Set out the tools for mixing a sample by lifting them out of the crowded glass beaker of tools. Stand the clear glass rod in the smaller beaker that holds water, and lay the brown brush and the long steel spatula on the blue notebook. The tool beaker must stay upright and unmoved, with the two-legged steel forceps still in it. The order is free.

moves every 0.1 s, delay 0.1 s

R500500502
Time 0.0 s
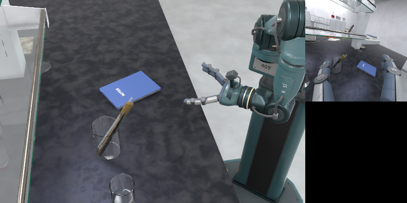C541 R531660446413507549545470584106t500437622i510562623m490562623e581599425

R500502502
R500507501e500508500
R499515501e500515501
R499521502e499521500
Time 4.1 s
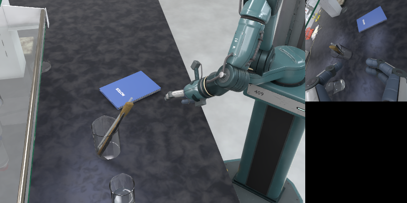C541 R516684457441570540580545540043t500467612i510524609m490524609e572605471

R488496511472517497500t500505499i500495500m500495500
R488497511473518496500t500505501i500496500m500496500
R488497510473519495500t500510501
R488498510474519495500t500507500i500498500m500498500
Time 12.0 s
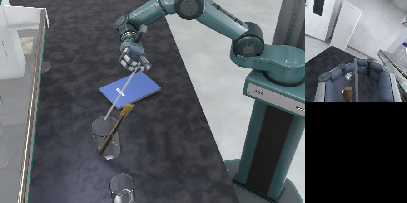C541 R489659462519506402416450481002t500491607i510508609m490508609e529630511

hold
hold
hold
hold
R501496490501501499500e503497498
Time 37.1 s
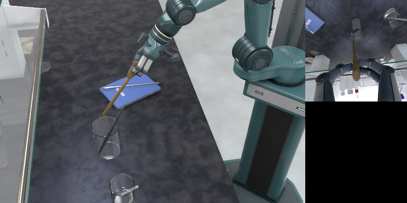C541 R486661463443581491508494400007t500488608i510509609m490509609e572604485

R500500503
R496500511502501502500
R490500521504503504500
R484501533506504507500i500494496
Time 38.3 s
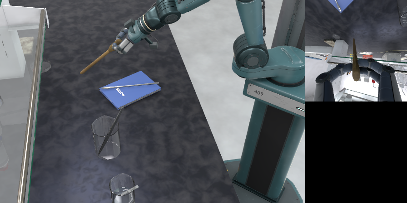C541 R468665504425564515496518402007t500488608i510509609m490509609e564605491

R506518549504495504500
R515524545501492502500
R523528538498490500500
R532531528493490498500
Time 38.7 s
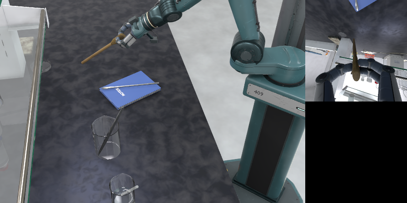C541 R470674526420559512503524403007t500488608i510509609m490509609e560606504

R538531517489489497500
R541529507486489496500
R539527501486491496500
R529530498489493497500
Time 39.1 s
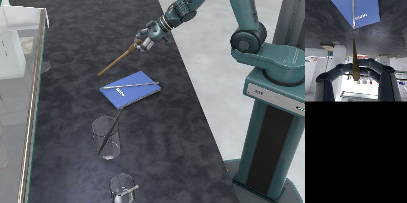C541 R486687535422562490519508402007t500488608i510509609m490509609e562608522

R519534498493495498500
R515537500498498497500
R515536501501499495500
R518536502503499494500
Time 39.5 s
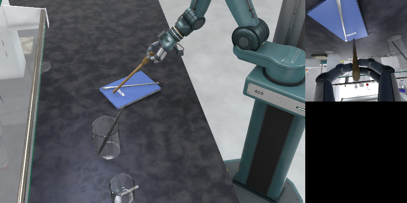C541 R496702535426563478526496404007t500488608i510509609m490509609e556613533

R520537503504500493500
R515538502504500492500
R508539500503499492500
R500536499503499492500
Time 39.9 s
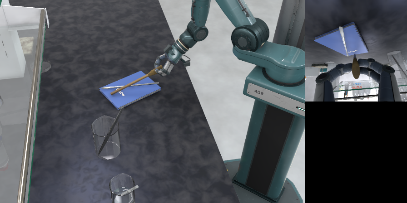C541 R503719536433571480527498404007t500488608i510509609m490509609e549622541

R494532498504500493500
R492526497503500495500
R493519496502500496500
R496510498
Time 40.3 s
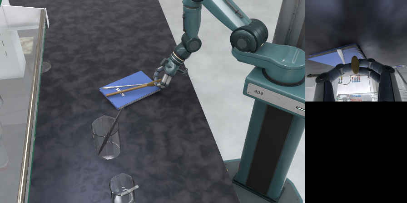C541 R502734536440578482528500404007t500488608i510509609m490509609e540632542

R499502499501500499500
hold
hold
hold
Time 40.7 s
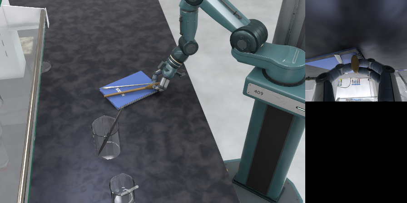C541 R501736535442580484528500404007t500487608i510509609m490509609e539634541

hold
R501500498
R501500497
hold
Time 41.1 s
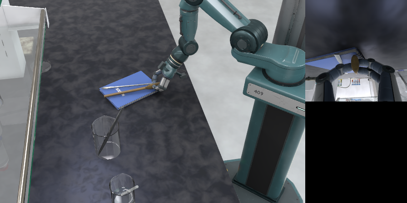C541 R501736535442580484528500404007t500487608i510509609m490509609e538634541

hold
hold
Rt500503499i500496498m500497499
R500499499t500500499i500499500m500499500
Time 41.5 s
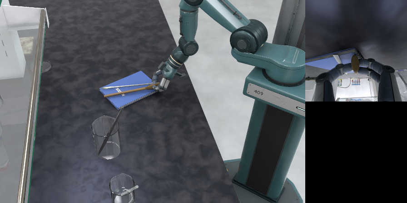C541 R501737535442580484528500404007t500487608i510509609m490509609e538634541

R501498499t500498500i500501500m500502500
R501498499t500497500i500503500m500503500
R501498500t500496500i500504499m500505500
R501496500t500493500i500509499m500509500
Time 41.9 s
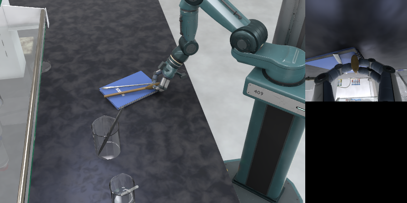C541 R501736535442580484528500404011t500485608i510511610m490510609e539634541

R505489500t500495500i500508500
R509479501
R510467502
R508458501
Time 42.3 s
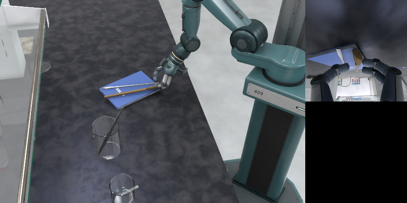C541 R503731536442580484528500404024t500480608i510519609m490518609e542629540

R505454500
R502456499
R501466499
R500477499
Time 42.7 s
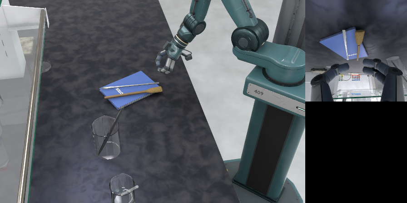C541 R505712536442580484528501404026t500479608i510520609m490519609e556613533

R500488499
hold
hold
hold
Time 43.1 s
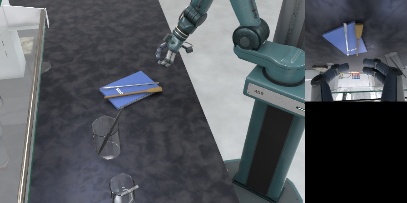C541 R505705536442580484528500404026t500479608i510520609m490519609e561610530

hold
hold
hold
R500500498
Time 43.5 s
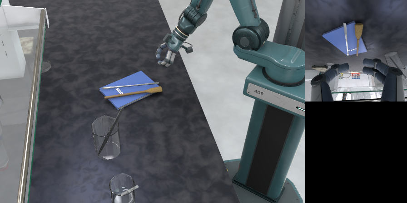C541 R505706536442580484528500404026t500479608i510520609m490519609e561610530

hold
hold
R500499499
hold
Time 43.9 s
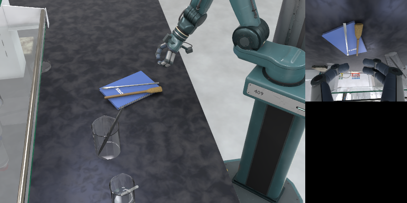C541 R505706536442580484528500404026t500479608i510520609m490519609e561610530

hold
hold
hold
hold
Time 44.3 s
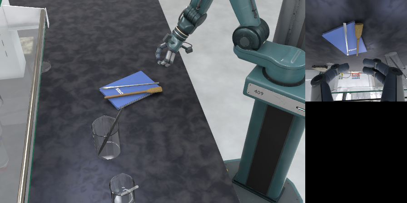C541 R505705536442580484528500404026t500479608i510520609m490519609e561610530

hold
hold
hold
hold
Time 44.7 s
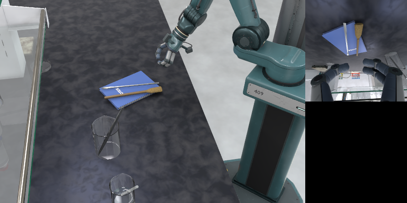C541 R505705536442580484528500404026t500479608i510520609m490519609e561610530

hold
hold
hold
hold
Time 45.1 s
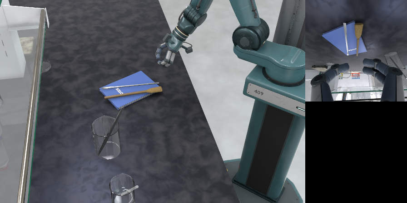C541 R505705536442580484528500404026t500479608i510520609m490519609e561610530

done
